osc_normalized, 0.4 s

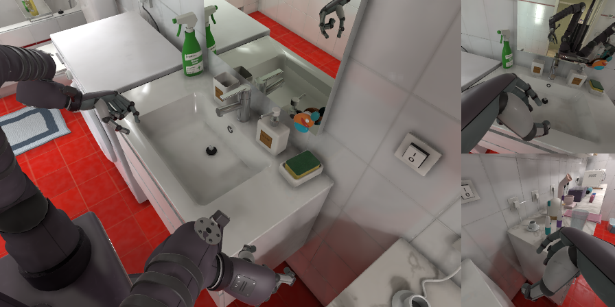R 457 -231 262, 60 21 -77, 34 -94 0, 46, tips 15 -1 140, 15 84 141, 7 35 80, -9 32 70, -22 32 62. L 387 314 273, 35 -61 -71, -87 -50 0, 19, tips 15 -17 139, 15 -66 141, 7 -35 79, -9 -32 70, -23 -32 63. Camera 242 -373 919, 38 51 -77, 81 -59 1

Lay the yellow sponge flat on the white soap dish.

done
